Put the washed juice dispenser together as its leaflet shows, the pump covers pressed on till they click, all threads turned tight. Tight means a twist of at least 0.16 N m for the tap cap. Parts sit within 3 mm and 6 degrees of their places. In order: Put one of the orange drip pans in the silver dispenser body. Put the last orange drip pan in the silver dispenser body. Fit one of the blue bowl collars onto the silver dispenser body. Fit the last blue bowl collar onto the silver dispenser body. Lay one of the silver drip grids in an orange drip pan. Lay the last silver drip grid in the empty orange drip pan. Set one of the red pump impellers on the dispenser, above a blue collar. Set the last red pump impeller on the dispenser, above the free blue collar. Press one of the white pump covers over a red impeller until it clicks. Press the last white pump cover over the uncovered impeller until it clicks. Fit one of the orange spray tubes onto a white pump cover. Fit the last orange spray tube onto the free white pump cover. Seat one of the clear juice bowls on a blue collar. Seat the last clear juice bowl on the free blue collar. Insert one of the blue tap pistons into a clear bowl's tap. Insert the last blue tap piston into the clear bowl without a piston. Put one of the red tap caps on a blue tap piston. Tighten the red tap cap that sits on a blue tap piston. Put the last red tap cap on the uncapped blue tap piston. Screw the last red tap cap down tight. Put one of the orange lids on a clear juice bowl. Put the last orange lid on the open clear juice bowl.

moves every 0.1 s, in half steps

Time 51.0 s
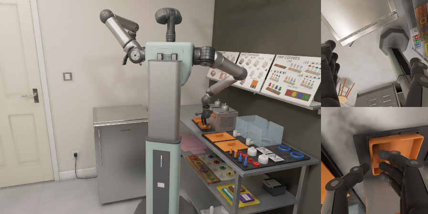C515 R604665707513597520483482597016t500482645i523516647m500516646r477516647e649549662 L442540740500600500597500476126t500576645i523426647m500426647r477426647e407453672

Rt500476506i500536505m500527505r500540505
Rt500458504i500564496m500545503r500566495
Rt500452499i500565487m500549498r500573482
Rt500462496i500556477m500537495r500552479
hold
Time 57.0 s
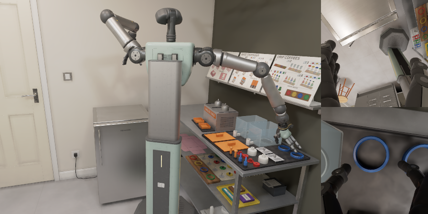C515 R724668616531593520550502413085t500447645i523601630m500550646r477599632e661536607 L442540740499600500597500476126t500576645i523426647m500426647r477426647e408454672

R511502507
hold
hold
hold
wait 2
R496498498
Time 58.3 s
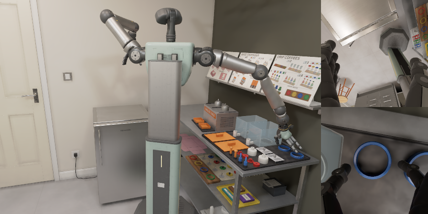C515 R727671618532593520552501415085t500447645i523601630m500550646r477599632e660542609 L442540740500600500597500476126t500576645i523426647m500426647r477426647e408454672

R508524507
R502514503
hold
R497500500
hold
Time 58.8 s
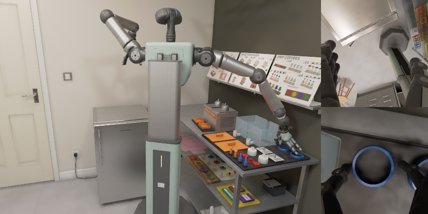C515 R728674619532593520552500415085t500447645i523601630m500550646r477599632e659547610 L442540740500600500597500476126t500576645i523426647m500426647r477426647e408454672

Rt500502500m500498501
Rt500505500m500494501
Rm500494500
Rm500495500
Rt500503500m500495500
Rm500495500
hold
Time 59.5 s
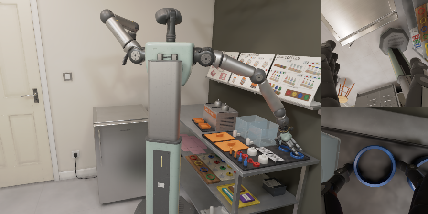C515 R728674619532593519552500415076t500452645i523601630m500546646r477599632e659547610 L442540740500600500597500476126t500576645i523426647m500426647r477426647e408453672

Rt500502499m500495500
Rt500503500m500499501
Rt500500499i500501499m500496501
Rt500504500i500499500m500489500r500501499
Rt500508500i500496503m500482499r500498502
Rt500510500i500493505m500481498r500495504
Rt500512500i500494505m500481498r500494505
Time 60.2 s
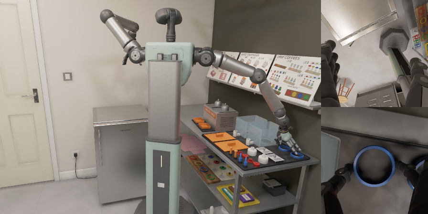C515 R728674619532593519552500415073t500453645i523594636m500544647r477597634e659546610 L442540740500600500597500476126t500576645i523426647m500426647r477426647e408453672

Rt500512499i500496503r500494505
Ri500498501r500494504
Rm500481498
R496498501
R493484501
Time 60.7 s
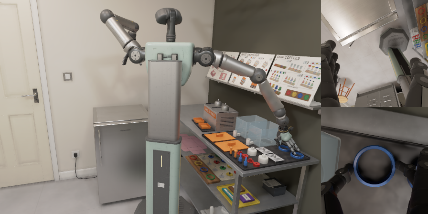C515 R728674619532593520552500415072t500454645i523585642m500544646r477587641e659546610 L442540740500600500597500476126t500576645i523426647m500426647r477426647e408453672

R488466497
R470444488
R447430481
R435422480
R431418481
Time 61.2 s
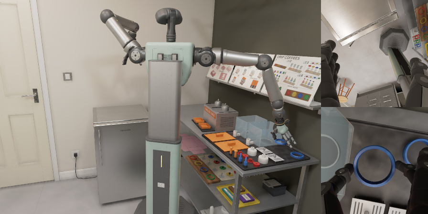C515 R716658616532593520552500415072t500454645i523584643m500544646r477585643e662524605 L442540740499600500597500476126t500576645i523426647m500426647r477426647e408454672

R431414481
R433414479e486400473
R438414480
R439412482
R440412479
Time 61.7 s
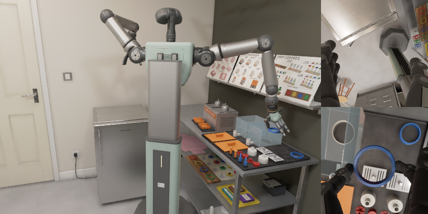C515 R699634611532593520552500415072t500454645i523584643m500544646r477585643e658496598 L442540740499600500597501476126t500576645i523426647m500426647r477426647e408453672

R441410480
R442410482
R444410484
R449416484
R456426486e452430497
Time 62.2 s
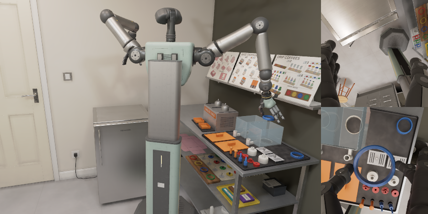C515 R684611606532593519552500415072t500454645i523584643m500544646r477585643e647472598 L442540740499600500597500476126t500576645i523426647m500426647r477426647e408453673

R466444489e459448497
R477462490e473466501
R489482493
hold
hold
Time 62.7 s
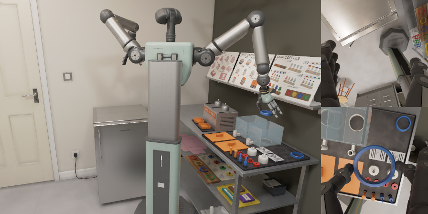C515 R680604605532593520552500415072t500454645i523584643m500544646r477585643e641463598 L442540740500600500597500476126t500576645i523426647m500426647r477426647e408453672

hold
B501500501
B506505510
B515515527
B524525543
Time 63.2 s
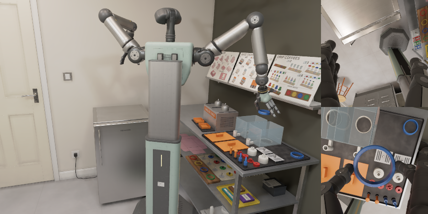C515 R679605617530593522557501418072t500454645i523584643m500544646r477585643e639464606 L434539739499600501598501482126t500576645i523426647m500426647r477426647e404453672

R489492512 B530531555
B532533559
R494496505499500498500 B531533558
B527527548
B517517531
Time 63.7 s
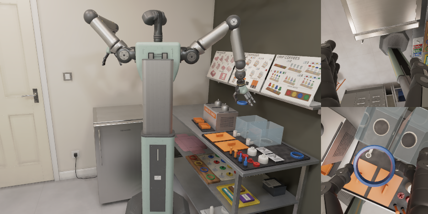C515 R660603671527593526572499431072t500454645i523584643m500544646r477585643e626463650 L396541743500600499600500502126t500576645i523426647m500426647r477426647e382453667

B507507514
B500501504
B500500501
B501501503
B503502504
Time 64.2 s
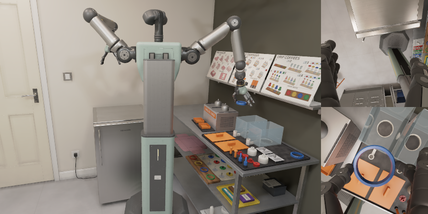C515 R661605673525593528573501432072t500454645i523584643m500544646r477585643e624464656 L396539738499600500600501504126t500576645i523426647m500426647r477426647e380453665

B504503506
B505504507
B505505508
B505505509
B505506510
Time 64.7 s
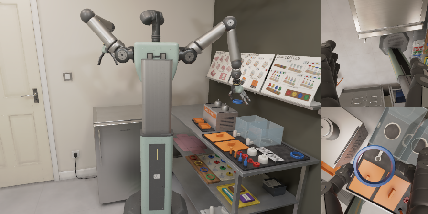C515 R657604681525593528575500434072t500454645i523584643m500544646r477585643e621464662 L389540739500600500600500507126t500576645i523426647m500426647r477426647e377453664

B506506511
B507506511
B507506512
B507507513
B508507514
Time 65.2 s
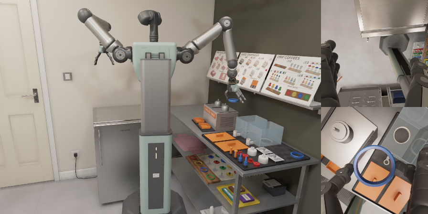C515 R651604693523593529578500438072t500454645i523584643m500544646r477585643e617464671 L381540738500600500599500511126t500576645i523426647m500426647r477426647e372453662

B508507513
B507507513
B507508513
B508508514
B508507514
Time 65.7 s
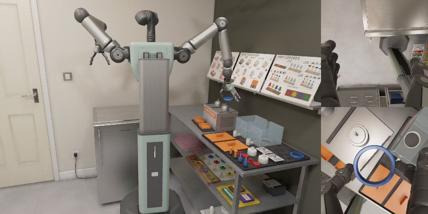C515 R645604703522593531581500442072t500454645i523584643m500544646r477585643e611464681 L373540735500600500599500516126t500576645i523426647m500426647r477426647e367453660

B507507513
B507507512
B507506512
B506505511
B505505510
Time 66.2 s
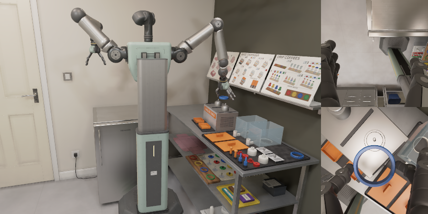C515 R638604714520593532584500446072t500454645i523584643m500544646r477585643e606464690 L365540733500600500598500521126t500576645i523426647m500426647r477426647e363453657

B505505509
B505505508
B504504507
B503503506
B503502505
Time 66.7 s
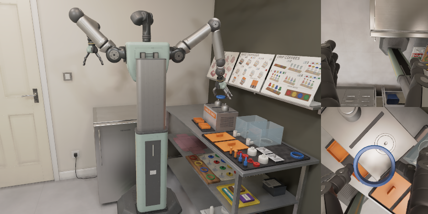C515 R633604720519593532585500448072t500454645i523584643m500544646r477585643e602464695 L360540731500600500597500524126t500576645i523426647m500426647r477426647e360453655

B502502503
hold
B500500501
B501500501
B501501502
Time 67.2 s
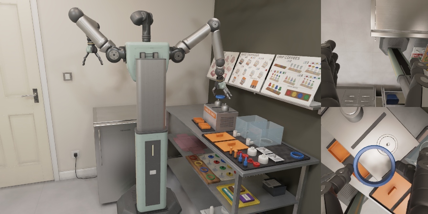C515 R633604721519593532586500449072t500454645i523584643m500544646r477585643e601464696 L359540731500600500597500524126t500576645i523426647m500426647r477426647e360453655

B502502503
B503503505
B503503505
B503503506
B504503506
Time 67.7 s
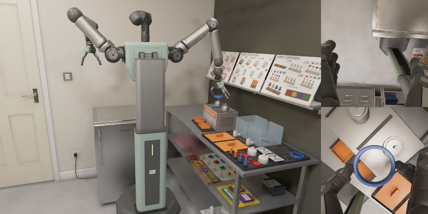C515 R630604726519593533587500450072t500454645i523584643m500544646r477585643e599464699 L356540730500600500597500526126t500576645i523426647m500426647r477426647e358453654

B504503506
B503503506
B503503506
B503503505
B502502503
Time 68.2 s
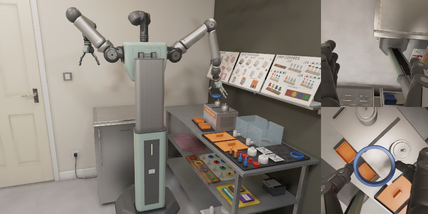C515 R626604730518593533588500452072t500454645i523584643m500544646r477585643e596464704 L352540729500600500596500528126t500576645i523426647m500426647r477426647e356453653

B501501502
hold
hold
hold
hold
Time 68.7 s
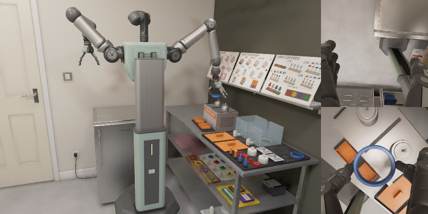C515 R626604730518593533588500452072t500454645i523584643m500544646r477585643e595464704 L352540728500600500596500528126t500576645i523426647m500426647r477426647e356453652

R498498501
R506500513500494500500
R516504530500486500500
R528510554498478501500
R537516575500472503500
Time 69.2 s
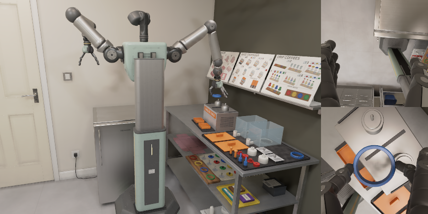C515 R630606740513593535593501464072t500454645i523584643m500544646r477585643e597466706 L352540728500600500596500528126t500576645i523426647m500426647r477426647e356453652

R543522586500468503500
R542526585498466501500
R535528577500470500500
R528528564500476500500
R520524548500486500500
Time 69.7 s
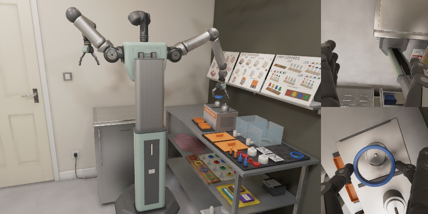C515 R640614761502593536599502490072t500454645i523584643m500544646r477585643e603479715 L352540728500600500596500528126t500576645i523426647m500426647r477426647e356453652

R512516528
R504508512
hold
R496498498502500499500
hold
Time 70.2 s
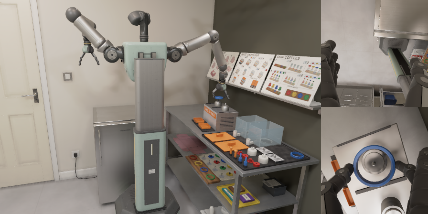C515 R641616764502593536600502490072t500454645i523584643m500544646r477585643e605483716 L352540728500600500596500528126t500576645i523426647m500426647r477426647e356453652

hold
R497512500502500496500
R493526501502500493500
R493532501503500495500
R497528500
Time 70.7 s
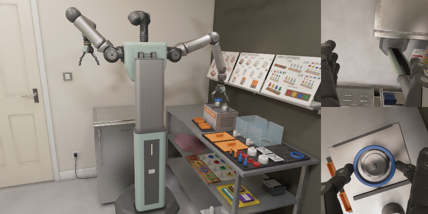C515 R640622764505592538600499490072t500454645i523584643m500544646r477585643e606487717 L352540728500600500596500528126t500576645i523426647m500426647r477426647e356453652

R499516498
hold
hold
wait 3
R497496500
hold
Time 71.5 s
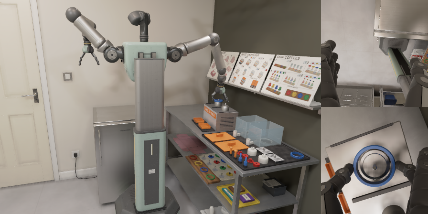C515 R640623764505592538600499490072t500454645i523584643m500544646r477585643e607488717 L352540728500600500596500528126t500576645i523426647m500426647r477426647e356453652

hold
hold
R499500498
R500502497497500502500
R502504499
R502508499
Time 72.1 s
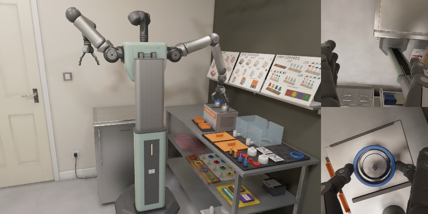C515 R641624764504593537600500490072t500454645i523584643m500544646r477585643e607489717 L352540728500600500596500528126t500576645i523426647m500426647r477426647e356453652

R499510498
R499508498
R499508498
R499510498
R499510498
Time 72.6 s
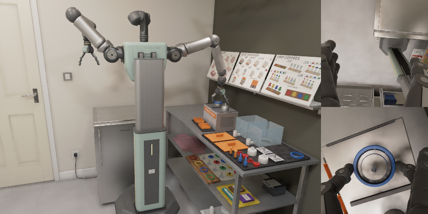C515 R641627764504593537600500490072t500454645i523584643m500544646r477585643e608492718 L352540728500600500596500528126t500576645i523426647m500426647r477426647e356453652

R499508498
R499508498
R499510498
R499510498
R499510498
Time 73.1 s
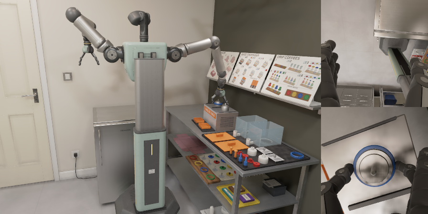C515 R641630764504593537600500490072t500454645i523584643m500544646r477585643e608495718 L352540728500600500596500528126t500576645i523426647m500426647r477426647e356453652

R499508498
R499510498
R499510498
R499510498
R499506498
